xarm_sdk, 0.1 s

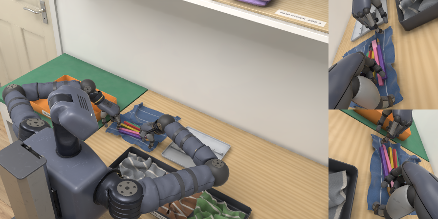R 487 36 40, 1 4 -100, 27 96 4, 20, tips 16 22 124, 16 71 125, 6 43 73, -10 40 65, -21 39 59. L 469 234 39, 2 -4 -100, -40 92 -4, 26, tips 15 -18 124, 15 -75 125, 6 -44 74, -10 -40 66, -22 -39 60. Camera -437 -707 1183, 64 45 -62, 61 -79 5
right.set_servo_cartesian([487.3, 36.1, 39.8, 177.5, 0.1, 164.5])
right.set_gripper_position(179)
right.move_thumb(15.5, 22.0, 123.5)
right.move_index(15.5, 71.3, 124.6)
right.move_middle(6.4, 43.2, 73.2)
right.move_ring(-10.0, 39.9, 65.2)
right.move_little(-21.0, 39.0, 58.9)
left.set_servo_cartesian([469.5, 234.3, 39.2, -177.5, 0.2, -156.5])
left.set_gripper_position(233)
left.move_thumb(15.4, -18.0, 124.5)
left.move_index(15.2, -74.9, 125.5)
left.move_middle(5.8, -43.7, 73.8)
left.move_ring(-10.0, -40.4, 66.1)
left.move_little(-21.6, -39.3, 59.6)

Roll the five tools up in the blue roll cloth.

right.set_servo_cartesian([485.1, 38.2, 39.0, 177.5, 0.0, 168.5])
right.set_gripper_position(240)
right.move_thumb(15.0, 17.3, 124.2)
right.move_index(15.1, 75.6, 125.1)
right.move_middle(6.9, 43.3, 74.5)
right.move_ring(-10.6, 40.0, 66.3)
right.move_little(-21.4, 39.2, 58.9)
left.set_servo_cartesian([468.5, 232.4, 38.9, -177.5, 0.2, -160.7])
left.set_gripper_position(245)
left.move_thumb(15.3, -17.3, 124.4)
left.move_index(14.7, -75.7, 125.5)
left.move_middle(5.8, -43.8, 73.9)
left.move_ring(-10.0, -40.6, 66.1)
left.move_little(-21.4, -39.3, 59.6)
